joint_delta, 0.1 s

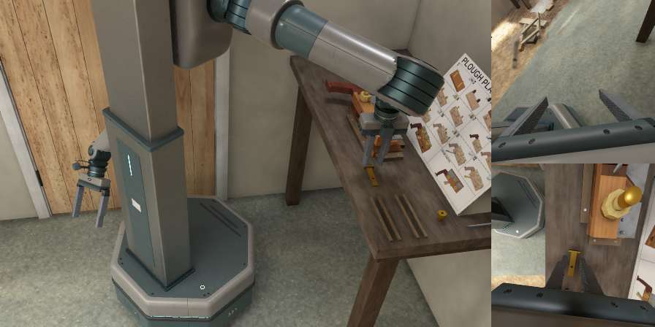R joints 66 91 -105 123 -113 59 -12, 326 -521 847, 0 0 -100, 77 -64 0, 31. L joints -5 -6 127 37 128 42 100, -256 251 392, -56 -31 -77, -17 95 -26, 128. Torso joints 794. Base. Camera -753 -1030 1845, 53 51 -67, 71 -70 3

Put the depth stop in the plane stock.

R481480486479480471513500 B500500500
